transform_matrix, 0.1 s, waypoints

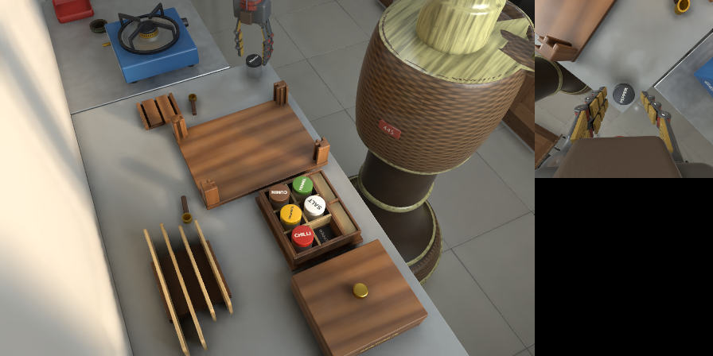R 208 -469 80, 0 0 -100, 39 -92 0, 68. Base. Camera 935 281 917, -42 -40 -82, -69 72 0
matrix: 0.921 0.389 0.000 0.208 0.389 -0.921 -0.002 -0.469 -0.001 0.002 -1.000 0.080; gripper: 0.068
base: 0.000 0.000 0.000

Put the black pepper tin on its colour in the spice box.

matrix: 0.922 0.386 0.000 0.207 0.386 -0.922 0.000 -0.468 0.000 0.000 -1.000 0.064; gripper: 0.038
base: 0.000 0.001 0.000
